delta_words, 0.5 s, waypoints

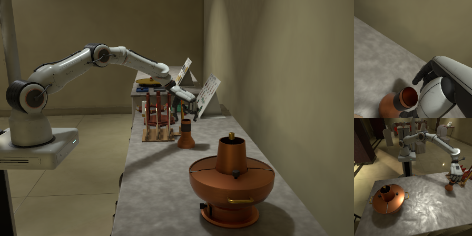R 43 527 1875, 0 100 1, 100 0 -5, 53, tips 21 15 177, 21 116 178, 9 62 106, -14 57 94, -30 55 85. Base. Camera 688, 0 27 96, 100 1 0

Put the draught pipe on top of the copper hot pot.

R right 1 down 28 near 2 tipright 1 close 12t500508500i500490500m500500500r500500500l500500500
